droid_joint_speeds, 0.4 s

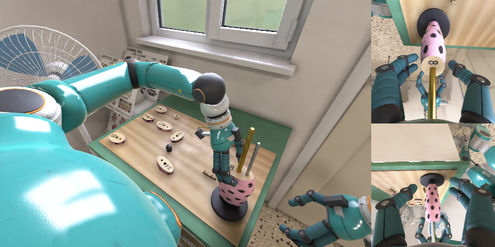R joints 72 81 -56 113 -67 62 30, 428 -180 122, -10 55 -83, -98 -19 0, 64, tips 0 -41 145, 12 40 147, -12 40 147. L joints 95 51 -61 123 -98 74 100, 406 -18 181, 7 -42 -91, 99 15 1, 61, tips 0 39 145, 12 -37 146, -12 -39 147. Torso joints 411. Base. Camera 118 -119 564, 55 55 -63, 71 -71 -1

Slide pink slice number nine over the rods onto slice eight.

[-0.01, -0.01, -0.01, -0.01, -0.01, 0.00, 0.00, 0.49, 0.000, 0.000, 0.000, 0.000, 0.000, 0.000, 0.000, 0.000, 0.000, -0.01, 0.09, -0.02, 0.05, 0.03, -0.04, -0.03, 0.50, 0.000, 0.000, 0.000, 0.000, 0.000, 0.000, 0.000, 0.004, 0.000, 0.003, 0.000, 0.000, 0.000]
